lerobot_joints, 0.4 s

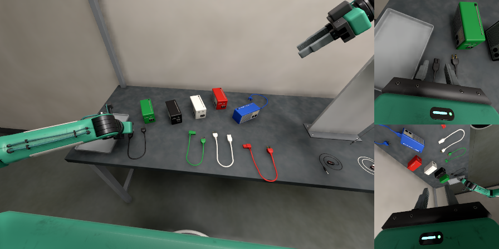R joints 92 53 -60 85 113 -92 -36, 643 -288 427, 16 59 -79, -96 27 0, 42. L joints 55 67 -76 122 32 -69 76, 572 347 59, 60 11 -79, 19 -98 0, 42. Torso joints 621. Camera 134 9 611, 67 7 -74, 11 -99 0
{"right_j1.pos": 92.1, "right_j2.pos": 53.0, "right_j3.pos": -60.2, "right_j4.pos": 84.6, "right_j5.pos": 113.1, "right_j6.pos": -91.6, "right_j7.pos": -35.6, "right_grip.pos": 38, "left_j1.pos": 55.5, "left_j2.pos": 66.8, "left_j3.pos": -76.0, "left_j4.pos": 121.6, "left_j5.pos": 32.4, "left_j6.pos": -68.6, "left_j7.pos": 75.6, "left_grip.pos": 38, "t1.pos": 621.3}

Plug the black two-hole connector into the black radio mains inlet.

{"right_j1.pos": 92.1, "right_j2.pos": 53.0, "right_j3.pos": -60.2, "right_j4.pos": 84.6, "right_j5.pos": 113.1, "right_j6.pos": -91.6, "right_j7.pos": -35.6, "right_grip.pos": 38, "left_j1.pos": 55.5, "left_j2.pos": 66.4, "left_j3.pos": -76.1, "left_j4.pos": 121.5, "left_j5.pos": 32.3, "left_j6.pos": -68.7, "left_j7.pos": 75.6, "left_grip.pos": 38, "t1.pos": 621.2}
